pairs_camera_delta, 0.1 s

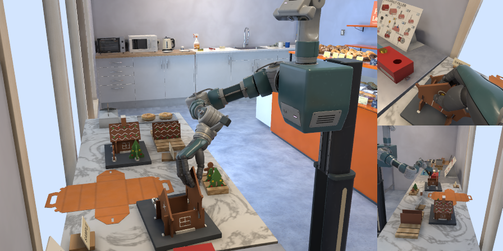R 17 172 1082, 13 98 -15, -88 4 -48, 1, tips 15 39 124, 21 56 126, 4 53 125, -12 50 122, -27 51 109. Base. Camera 630, -2 -96 -29

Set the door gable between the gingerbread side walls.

position x=+1 y=+13 z=+3 grip=-1 thumb thumb_x=-3 thumb_y=+16 thumb_z=-6 index index_x=-1 index_y=-10 index_z=-4 middle middle_x=+1 middle_y=-4 middle_z=-1 ring ring_x=+1 ring_y=-4 ring_z=-2 little little_x=+0 little_y=+0 little_z=+0 | base forward=+0 left=+0 turn_left=+0.0
